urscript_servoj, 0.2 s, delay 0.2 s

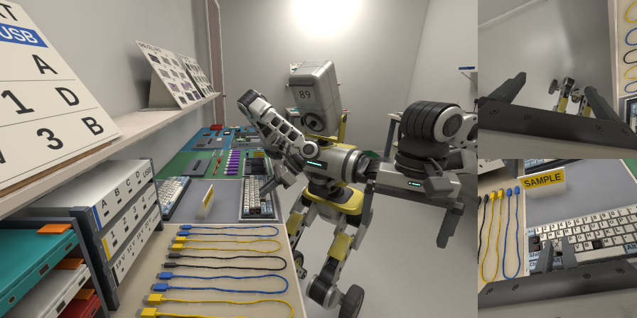R joints 141 0 -108 115 -72 97 146, 345 -53 867, 50 -52 -69, -73 -69 0, 17. L joints 150 55 -126 90 -58 106 -140, 400 340 954, 0 0 -100, 19 -98 0, 110. Torso joints 164. Base. Camera 865 384 1239, -64 -68 -35, -72 69 -4
servoj([2.4601, -0.0046, -1.8845, 1.9999, -1.2549, 1.6943, 2.5433]) # right
rq_move(216) # right
servoj([2.6222, 0.9569, -2.2070, 1.5643, -1.0201, 1.8549, -2.4470]) # left
rq_move(0) # left
set_torso([0.164])
set_base([0.000, 0.000, 0.0000])

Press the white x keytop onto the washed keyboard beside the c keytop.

servoj([2.4504, -0.0120, -1.8873, 2.0057, -1.2551, 1.6848, 2.5581]) # right
rq_move(222) # right
set_base([0.000, 0.000, -0.0002])
